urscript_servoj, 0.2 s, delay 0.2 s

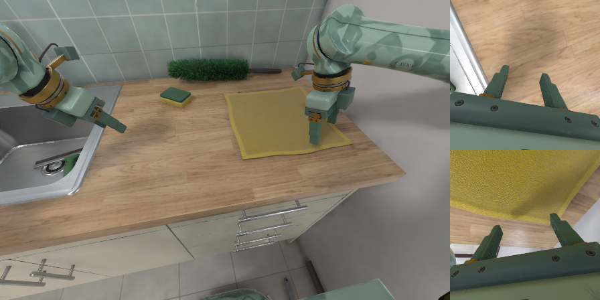R joints 117 55 -98 108 149 -139 71, 464 -328 968, -15 -26 -95, 56 -82 14, 83. L joints 107 54 -83 108 117 -91 50, 554 204 990, 30 -27 -91, -55 -84 7, 54. Torso joints 234. Camera 188 -15 1265, 64 -12 -76, -18 -98 0
servoj([2.0402, 0.9668, -1.7131, 1.8799, 2.6028, -2.4207, 1.2394]) # right
rq_move(63) # right
servoj([1.8657, 0.9419, -1.4453, 1.8905, 2.0458, -1.5799, 0.8673]) # left
rq_move(129) # left
set_torso([0.234])

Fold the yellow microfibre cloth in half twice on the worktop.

servoj([2.1469, 0.9427, -1.8871, 1.9073, 2.5807, -2.4512, 0.9978]) # right
rq_move(86) # right
servoj([1.8287, 0.7724, -1.4079, 1.9515, 2.0205, -1.5076, 0.7674]) # left
